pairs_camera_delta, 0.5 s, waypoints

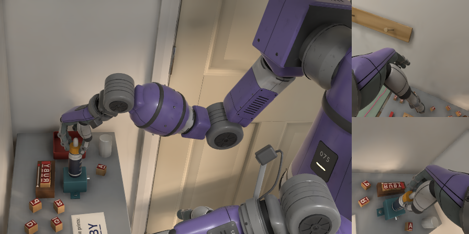R -251 74 1150, -14 81 56, -87 -37 32, 21, tips 15 28 124, 25 63 125, 6 65 125, -10 40 61. L -28 170 679, -65 17 74, 68 -29 67, 96, tips 15 12 123, 21 -106 124, 4 -106 125, -13 -107 122. Base. Camera 884, 14 -81 -57

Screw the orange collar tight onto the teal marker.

R: position x=-1 y=+0 z=+1 rotation rx=-7.7 ry=+47.2 rz=+33.1 grip=-15 thumb thumb_x=+2 thumb_y=+16 thumb_z=-5 index index_x=-2 index_y=-9 index_z=-3 middle middle_x=-1 middle_y=-9 middle_z=-4 ring ring_x=+0 ring_y=+2 ring_z=-4 | L: position x=+0 y=+0 z=+0 rotation rx=+0.0 ry=+0.0 rz=+0.0 | base forward=+0 left=+0 turn_left=+0.0
